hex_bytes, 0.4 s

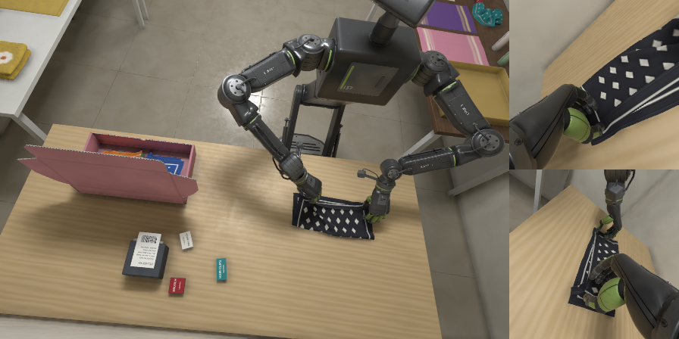R 300 1005 389, -2 100 0, 97 2 -26, 30, tips 15 24 124, 21 69 125, 4 69 125, -13 69 121, -28 72 109. L 561 1067 331, 0 100 1, 9 -1 100, 27, tips 15 -27 124, 21 -68 125, 4 -69 125, -12 -69 122, -28 -72 110. Base. Camera 1082, 9 90 42, 100 -10 0

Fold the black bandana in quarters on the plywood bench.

800800800800800800AFD8008008008008008008008008008008008008008008007FC8477FE80080080020880481C8168006FC7DF80F72B7DF7FF79F7F77FB7B37F6800800800
